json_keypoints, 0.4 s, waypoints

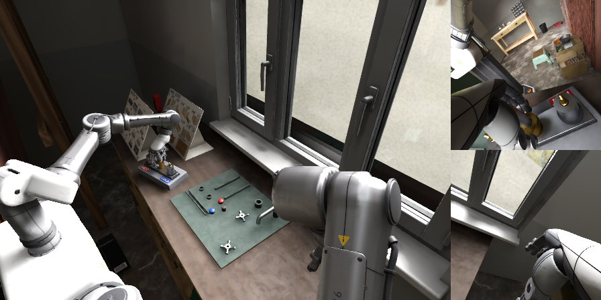R 455 -481 1224, 0 1 -100, 88 -48 0, 104, tips 9 -10 133, 25 112 135, 7 113 135, -11 113 131. L 592 484 873, 0 0 -100, 96 27 0, 39, tips 14 -21 134, 26 -76 136, 7 -77 136, -11 -46 60. Base. Camera 101 -566 1690, 55 61 -57, 71 -70 -5
{"right": {"points": [454.6, -481.9, 1343.7, 400.4, -451.6, 1223.8, 509.2, -510.4, 1223.6], "thumb": [8.8, -10.0, 133.1], "index": [24.9, 112.2, 134.9], "middle": [6.5, 112.7, 135.3], "ring": [-11.4, 113.1, 131.3]}, "left": {"points": [592.1, 483.5, 993.4, 620.4, 491.6, 873.3, 563.2, 475.8, 873.5], "thumb": [13.8, -21.4, 134.1], "index": [25.9, -76.5, 135.5], "middle": [6.7, -77.5, 135.8], "ring": [-10.9, -46.5, 59.9]}, "base": [0.0, 0.0, 0.000]}

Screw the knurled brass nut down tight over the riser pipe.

{"right": {"points": [454.3, -481.3, 1344.1, 400.1, -451.0, 1224.2, 508.9, -509.8, 1223.9]}, "left": {"points": [591.8, 484.6, 993.0, 609.1, 514.8, 873.0, 574.8, 453.9, 873.1], "thumb": [12.9, -17.0, 134.1], "index": [25.9, -83.8, 135.5], "middle": [6.7, -84.3, 135.8], "ring": [-10.9, -44.2, 68.8]}}
